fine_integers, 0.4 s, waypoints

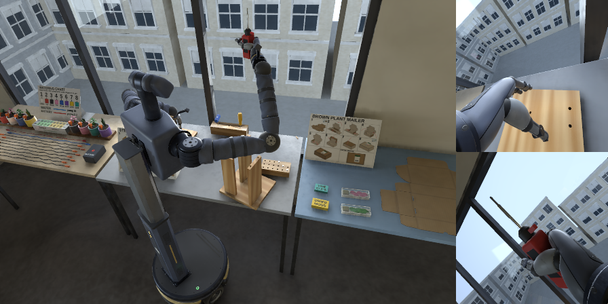R 548 -48 1657, -15 99 7, 95 13 28, 0, tips 24 33 125, 21 47 113, 6 33 95, -8 32 95, -26 44 104. L 465 548 890, 2 -9 -100, -53 -85 7, 96, tips 15 12 123, 20 -102 126, 4 -106 125, -13 -106 122, -28 -105 102. Base. Camera -407 -1061 2225, 46 58 -67, 73 -68 -8
54781,-4817,165675,-8888,-13990,-13419,0,2376,3334,12464,2062,4685,11254,551,3304,9460,-789,3211,9451,-2623,4352,10398,46518,54807,88984,29412,-8389,690,9600,1526,1243,12295,2049,-10152,12551,409,-10632,12496,-1280,-10647,12166,-2774,-10457,10195,0,0,0

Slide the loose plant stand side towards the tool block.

54745,-4827,165714,-8916,-14035,-13401,0,2018,5372,11933,1937,3288,10423,613,2600,7768,-586,2505,8465,-1676,3571,9833,43942,56129,88896,30061,-1619,1675,9600,1471,1217,12318,2068,-10511,12471,410,-10636,12491,-1277,-10656,12163,-2770,-10491,10247,3,1,-1
